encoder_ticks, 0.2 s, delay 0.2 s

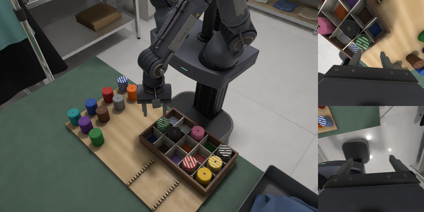R joints -10 -13 -13 121 -24 73 5, 281 -301 261, 0 0 -100, 0 -100 0, 110. L joints -25 37 -26 104 -7 44 57, 459 185 108, 0 0 -100, 76 -65 0, 57. Torso joints 502. Base. Camera 806 611 780, -43 -49 -76, -75 66 -1
1933,1896,1904,3424,1774,2877,2106,110,1768,2466,1751,3226,1970,2549,2700,57,502,0,0,2048

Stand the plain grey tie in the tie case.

1933,1896,1904,3424,1774,2877,2106,110,1672,2557,1780,3130,2004,2594,2812,57,502,0,0,2048
